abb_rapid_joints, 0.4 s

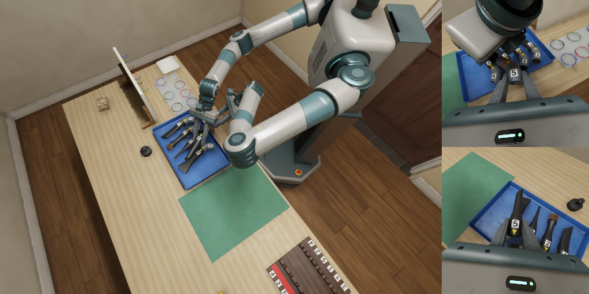R joints 67 -10 -78 69 -118 60 7, 617 330 112, 16 57 -80, 93 -36 -7, 36. L joints 82 39 -112 137 27 -100 -57, 552 221 117, 66 21 -72, 33 -94 2, 36. Torso joints 748. Camera 449 768 995, 6 -42 -90, -99 -12 -1
T_ROB_R: MoveAbsJ [66.7,-9.7,-77.5,69.3,-117.9,59.6,7.4], vmax, fine, tool0;
T_ROB_R: g_MoveTo 35.7;
T_ROB_L: MoveAbsJ [81.6,39.3,-112.1,136.9,27.3,-99.8,-57.2], vmax, fine, tool0;
T_ROB_L: g_MoveTo 36.4;
Set_torso [748.0];

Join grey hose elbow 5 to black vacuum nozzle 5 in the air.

T_ROB_R: MoveAbsJ [66.5,-8.9,-77.6,70.4,-117.9,59.7,7.3], vmax, fine, tool0;
T_ROB_R: g_MoveTo 25.9;
T_ROB_L: MoveAbsJ [81.6,40.0,-112.2,136.6,26.9,-99.2,-57.5], vmax, fine, tool0;
T_ROB_L: g_MoveTo 26.6;
